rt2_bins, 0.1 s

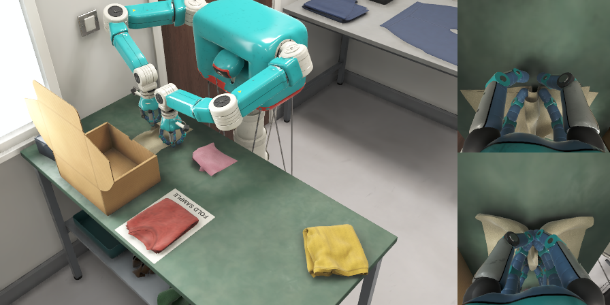R 396 -137 52, 0 0 -100, -79 61 0, 0, tips 0 -4 123, 4 0 124, 0 6 122, -10 0 124. L 387 -21 13, 0 3 -100, 65 76 3, 22, tips 0 16 123, 18 0 123, 0 -19 123, -20 0 123. Base. Camera 1237 1293 1257, -50 -58 -64, -74 67 -3

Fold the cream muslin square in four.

0 128 128 128 128 128 128 255 128 128 128 128 128 128 128 128 128 128 128 128 128 128 128 128 128 128 227 128 127 128 127 128 128 128 129 128 129 128 128 128 128 128
